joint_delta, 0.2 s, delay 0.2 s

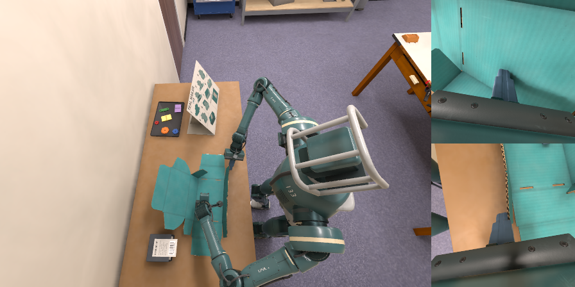R joints 83 68 -123 127 -113 27 -34, 330 -166 39, 17 54 -82, 97 5 24, 0. L joints 70 30 -98 90 -95 45 -123, 469 22 16, 7 -48 -87, 1 87 -48, 0. Torso joints 465. Base. Camera 359 248 1135, 6 -46 -88, -100 -7 -3

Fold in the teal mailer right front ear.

R514404536404605509462501 L493495493493499503499500 T499 B500500500
